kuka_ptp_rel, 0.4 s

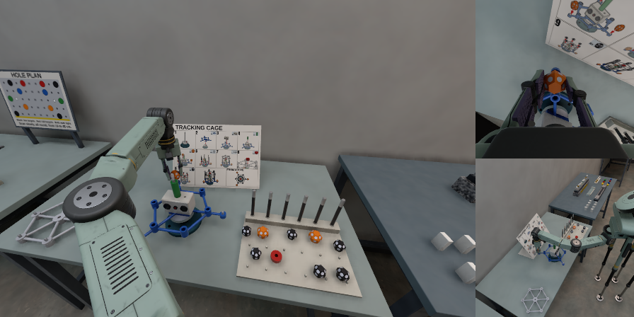R joints -35 99 87 54 85 98 154, 883 94 116, 0 0 -100, 12 -99 0, 37. Torso joints 620. Base. Camera 242 -22 581, 81 -21 -55, -25 -97 0

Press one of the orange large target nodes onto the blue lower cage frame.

PTP_REL {A1 -0.12, A2 -0.11, A3 0.07, A4 0.31, A5 0.08, A6 -0.20, A7 0.00}
GRIP(0.0)
